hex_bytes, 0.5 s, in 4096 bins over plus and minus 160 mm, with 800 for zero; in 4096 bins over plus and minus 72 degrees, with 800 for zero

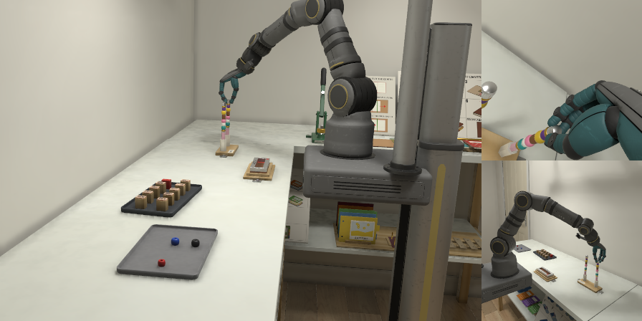R -34 203 1753, 2 100 -1, -92 2 39, 6, tips 12 30 104, 20 49 105, 5 48 105. Base. Camera 1174, 1 23 97, 100 -3 0

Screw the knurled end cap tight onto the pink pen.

80C81C803806811D78FFF7FF80F7F97FB7EE7FD8017E87F4800800800
